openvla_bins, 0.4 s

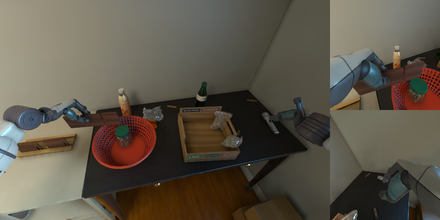R 541 32 718, -21 7 97, 95 -20 22, 30, tips 21 33 153, 30 83 154, 6 84 155. L -398 39 765, 45 50 74, 10 79 -60, 0, tips 22 -45 153, 30 -66 154, 6 -66 154. Base. Head 12 44. Camera 1527, 0 -72 -69

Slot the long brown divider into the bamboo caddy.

126 125 125 127 126 125 65 128 128 128 128 128 128 128 128 128 204 128 125 123 123 132 0 129 127 128 128 128 128 128 127 129 128 128 128 128 128
